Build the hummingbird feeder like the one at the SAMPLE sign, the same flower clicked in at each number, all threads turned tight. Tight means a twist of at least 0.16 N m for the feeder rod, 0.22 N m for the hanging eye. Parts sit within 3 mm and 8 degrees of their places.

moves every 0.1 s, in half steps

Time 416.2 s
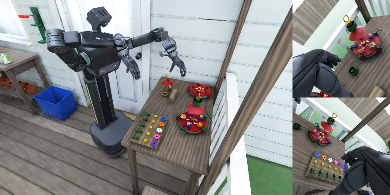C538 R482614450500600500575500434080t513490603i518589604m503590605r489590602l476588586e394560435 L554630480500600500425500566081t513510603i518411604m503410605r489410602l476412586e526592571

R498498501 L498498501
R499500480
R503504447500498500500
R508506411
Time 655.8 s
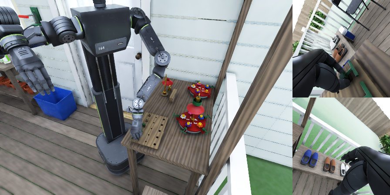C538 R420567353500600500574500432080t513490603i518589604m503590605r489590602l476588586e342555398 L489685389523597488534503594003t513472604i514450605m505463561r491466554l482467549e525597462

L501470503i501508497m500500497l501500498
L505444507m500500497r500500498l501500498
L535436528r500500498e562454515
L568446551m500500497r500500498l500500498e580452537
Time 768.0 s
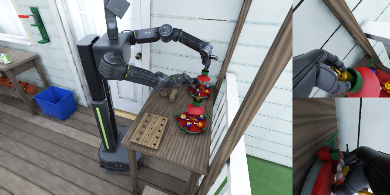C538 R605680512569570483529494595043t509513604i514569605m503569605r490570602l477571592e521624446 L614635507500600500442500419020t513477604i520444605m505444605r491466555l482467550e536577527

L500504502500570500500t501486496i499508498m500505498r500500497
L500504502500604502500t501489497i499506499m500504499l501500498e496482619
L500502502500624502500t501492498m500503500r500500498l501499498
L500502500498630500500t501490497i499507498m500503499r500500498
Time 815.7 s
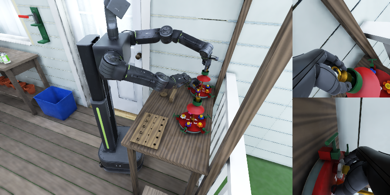C538 R605681512569570483530494595044t509513604i514570605m503569605r490570602l477571592e521625446 L615636508500600500444500417021t513479605i520445606m505445606r492466555l482467550e537580528

L498500500500496500500t500498499m500502499e500500484
L498502500500494500500t500493498i499504499m500504498r500500499l500500499e499502481
L500500500500496500500t501487496i498506498m500507497r500500497l501500498e497502487
L500502500500512500500t501486496i498507497m500508497e499492510
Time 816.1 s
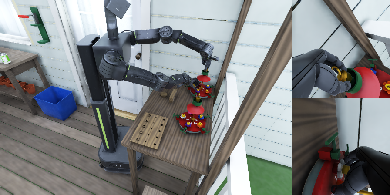C538 R605681512569570483530494595044t509513604i514570605m503569605r490570602l477571592e521625446 L615636508500600500445500416019t513477604i520446605m505445605r492466553l482467549e536579526

L500502500500534500500t501486496i499508498m499509497l501500498
L498504501500570500500r500500498l500500498
L498502501500604502500r500500498l500500498
L498502501498624501500r500500498l500500498
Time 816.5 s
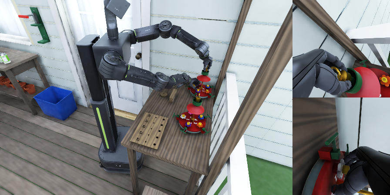C538 R605681512569570483530494595044t509513604i514570605m503569605r490570602l477571592e521625446 L615636508499600501413500450018t514477604i520447605m504447605r492466551l482467546e536573538

L498502500498630501500
L498502500498632500500t499486496m501507498r500500498l500499498
L498502500498632500500
L500502502498630500500
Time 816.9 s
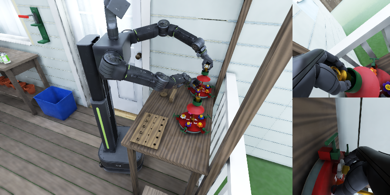C538 R605681512569570483530495595045t509512604i514570605m503569605r490570602l477571592e521625446 L614636507499600501404498529018t514476604i520447606m505446606r492466549l482466544e534576557

L501502502498626500500t499487496r500499499l500499499
L501502502498622500500
L502502500496618499500
L500502500496592499500t499488497r499499499l500499499
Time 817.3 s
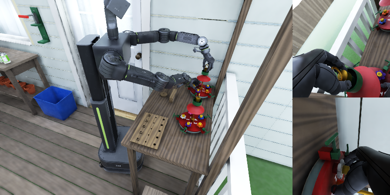C538 R605681512569570483530494595045t509512604i514570605m503569605r490570602l477571592e521625446 L615636508500600501449499586018t515477604i521446606m506446606r492465548l482465543e535589556

L498502500496554499500
Lt497488497i499506498m499506497
Lr500499499
L498502501t497489497
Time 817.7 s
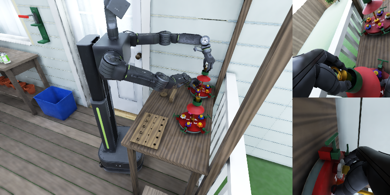C538 R605681512569570483530495595045t509513604i514570605m503569605r490570602l477571592e521625446 L615636508500600500463500593018t514477604i521447605m505446605r491464547l482465543e537592549

Lt498488497
Lt498486496i498507498m500507497
Lt498487496
L500500500500490502500t499494499i499503499m500503499
L500500500500474502500t500501500i501500500m500500501e495490534
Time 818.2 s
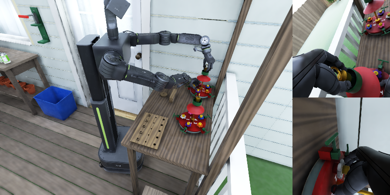C538 R605681512569570483530494595045t509513604i514570605m503569605r490570602l477571592e521625446 L614636507500600500460500592019t513477605i520446605m505446605r491464547l482465543e537592550

L500498500500444500500t500501500i501499500m500499500
L500498502500410500500t500501500i500498500m500498500e480452569
L498500500500388500500t500502500i500498500m500498499
L496502499498378500500t500503500i500497500m500497500
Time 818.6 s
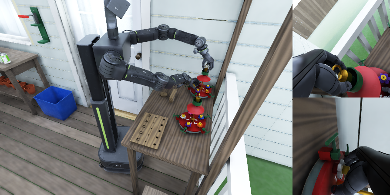C538 R605681512569570483530495595045t508512604i514570605m503569605r490570602l477571592e521625446 L615636508499600501417498556024t513479605i521443606m505443605r491464547l482465543e534584560

L497500495498374500500t500507500i499491500m500493500r500500501l500501501
L499500496499374498500t500505500i499493500r500502505l501502504e504436437
L500498498500372498500r500501504l500501503e512468421
L502496499502372499500r500501506l500501505
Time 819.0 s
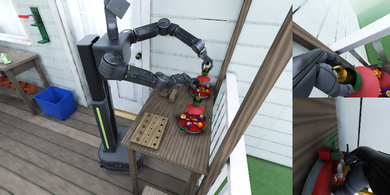C538 R605681512569570483530494595045t509512604i514570605m503569605r490570602l477571592e521625446 L614636508499600499402499482036t513485605i520436606m505437605r492465551l482466546e534573552

L500498498502372499500
L500500498502372499500r500501504l501501503e514536367
L497500497502400500500r500500502
L495500495502442500500r500500501
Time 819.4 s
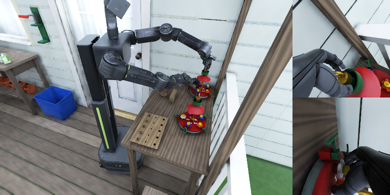C538 R605681512569570483529494595045t508513604i514570605m503569605r490570602l477571592e521625446 L615636508500600499437500423036t513485605i520436606m505437605r492466555l482467550e537577533

hold
hold
hold
Lt499499500i500502500m501501500
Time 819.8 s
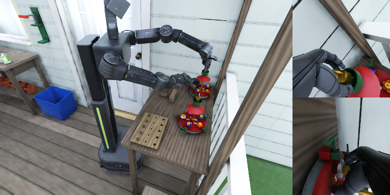C538 R605681512569570483530494595045t509513604i514570605m503569605r490570602l477571592e521625446 L614636508500600500441500419036t513485605i520436606m505437605r492466555l482467550e537579529

L500500500500498500500t499494500i500506500m501505500
L500500500500496500500t500490500i500506500m500505500
L498500500500494500500t500495500i500506500m500505500
L498502500500494500500t500496500i500506500m500505500
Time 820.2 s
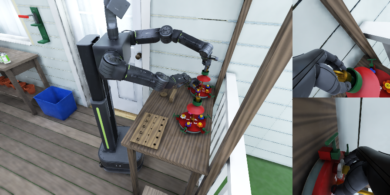C538 R605681512569570483530494595045t508513604i514570605m503569605r490570602l477571592e521625446 L614636507500600500443500418023t513478605i520443606m505442605r492466555l482467550e537579528

L500502500500494500500t500499500i500502500m500501500
Lt500494499i500503499m500502499e498502483
L498500500500496500500t501488497i499505498m500504498r500500498l500500498
Lt502485496i499507498m500506498
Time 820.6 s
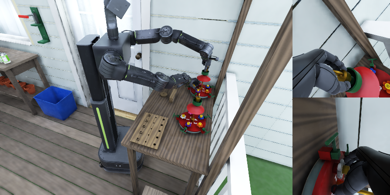C538 R605681512569570483530494595045t508513604i514570605m503569605r490570602l477571592e521625446 L614636507500600500445500416019t512476604i520445605m506444605r492466554l482467549e536579526

L500500502500512500500t502486496r500500497l501500498
L500502502500534500500t502485496i499509498m499507498l501500498
L500504502500570500500r500500498
L500502502500602502500r500500498l500500498
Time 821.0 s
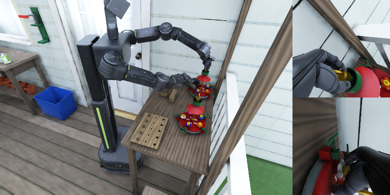C538 R605681512569570483529494595045t509513604i514571605m503569605r490570602l477571592e521625446 L614636508500600500425500434018t513476605i520446605m505446605r492466552l483467546e536576533

L500502502500624502500m500505498r500500498l500500498
L500502500498632501500
L498502500498632500500r500500498l500499498
L498502500498632500500
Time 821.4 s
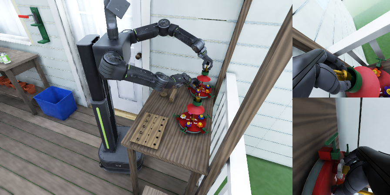C538 R605681512569570483530495595045t509512604i514570605m503569605r490570602l477571592e521625446 L614636508499600501400499509018t513476605i520445606m505446605r492466549l482467544e534574553

L500502500498630500500
L502502500496628499500r500499499l500499499
L502502500496622499500
L502502500496618499500t500487496
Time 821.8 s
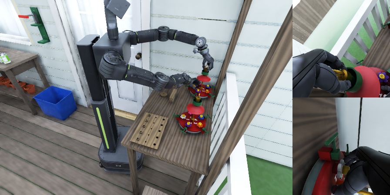C538 R605681512569570483530494595045t509512604i514570605m503569605r490570602l477571592e521625446 L615636508499600501435498576018t514476605i520445606m505446605r492466548l482466543e534587559

L499502498496592499500m500504499r500499499l500499500
L497502497496554499500i498508497
Lt499487496
Lr499499499
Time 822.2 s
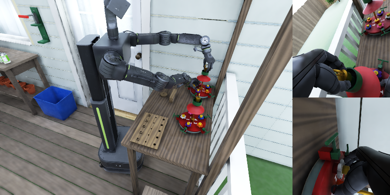C538 R605681512569570483530495595045t509512604i514570605m503569605r490570602l477571592e521625446 L615636508500600500463500593018t513476605i520445605m505446605r492465547l482465543e537592549

hold
Lt500486496
L499500498500490500500t500493498i500504499m500502499
Re498502508 L499500498500474500500t500501500i500499500m500499500r501500500e493488533
L498498500500444500500
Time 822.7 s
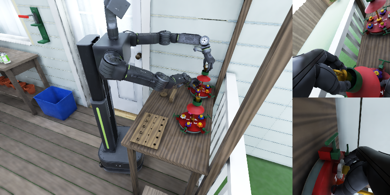C538 R605681512569570483530494595045t509512604i514570605m503569605r490570602l477571592e521625446 L615636508500600500457500590020t513477605i520444605m505445605r491464547l482465543e536591552

L498498500500410500500t500501500i500498500m500498500
L498500500500388500500t501501500i500498500m500498500
L497500497498378500500t501503500i500497500m500497500e488418505
L497500495498374500500t500507500i500493500m500493500r500502502l500500502
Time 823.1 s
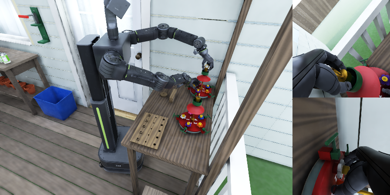C538 R605681512569570483530495595045t509512604i514570605m503569605r490570602l477571592e521625446 L614636508499600501412499548025t513479605i520441605m505443605r492464547l482465543e534581560

L499498498498374500500i500494500r500502505l500502504
L502498499500372498500i500497500l500501503
L504498499500372498500t500501500l500501504
L502498499502372499500r499500504l501501503
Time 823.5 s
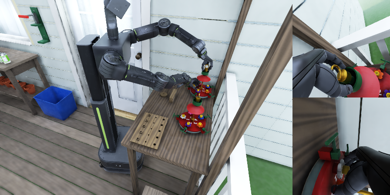C538 R605681512569570483530495595045t509512604i514570605m503569605r490570602l477571592e521625446 L614636508499600499404499472036t513485605i520436605m505436605r492466552l482466547e535573548

L500498498502372500500l501501503
L497500497502398500500r500500502l500500501
L495500497502442500500r500500501l500500501
L494500499502478500500
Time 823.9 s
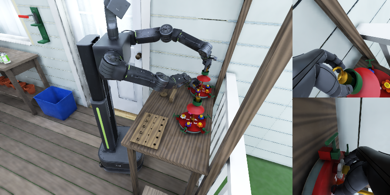C538 R605681512569570483530494595045t509513604i514571605m503569605r490570602l477571592e521625446 L615636508500600499439500421036t513485605i520436605m505436605r492466555l482467550e537579531

hold
L498502500
hold
hold
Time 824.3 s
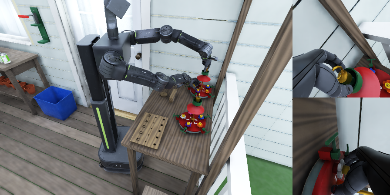C538 R605681512569570483530494595045t509512604i514570605m503569605r490570602l477571592e521625446 L614636508500600500441500420036t513485605i520436605m505436605r492466555l482467550e537579529

Lt500499500i500501500
L498500500500498500500t500494500i500506500m501506500
L498500500500496500500i500510500m501510500
L500500500500494500500t500495500i500505500m500505500
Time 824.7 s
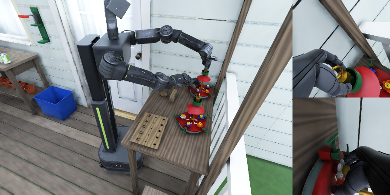C538 R605681512569570483530494595045t509512604i514570605m503569605r490570602l477571592e521625446 L614636507500600500442500419026t513481605i520442606m506442605r492466555l482467550e537579529

L500500502500494500500t500495500i500505500m500505500
L500500500500494500500t500495500i500501500m499500500e496500483
L498500500500494500500t500497499i500503499m500502499
L498500500500494500500t500492497i499505498m500504498r500500499l500500498
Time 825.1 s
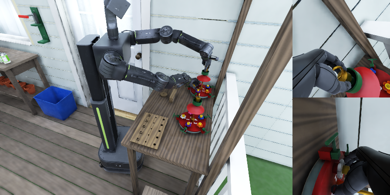C538 R605681512569570483530494595045t509512604i514570605m503569605r490570602l477571592e521625446 L614636507500600500445500417021t513477605i520444606m505444605r492466555l482467550e536579527

L500500500500498500500t501487496i499508498m500507498r500500497
L500502500500512500500i499508498m500507498l501500498
L500502502500534500500t502487497i499508498m500507498r500500498l501499498e499472537
L500504502500570500500t502487496r500500498
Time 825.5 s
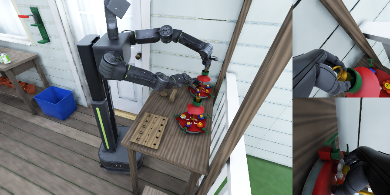C538 R605681512569570483530494595045t509512604i514570605m503569605r490570602l477571592e521625446 L615636507500600500439500421018t513476604i520446605m505445605r492466552l482467548e536578529

L498504501500604502500r500500498l500500498e494466612
L498502501500624502500t500486496r500500498l500500498
L498502501498630500500
L500502500498632500500t498487496r500500498l500500498
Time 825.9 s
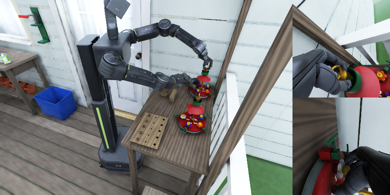C538 R605681512569570483530495595045t509512604i514570605m503569605r490570602l477571592e521625446 L614636507499600501402499478018t515476604i520446605m505445605r492466550l482466545e535573549

L500502500498632500500
L500502502498630500500
L501500502496626499500m500507497r500499499l500499499
L503500503498622500500
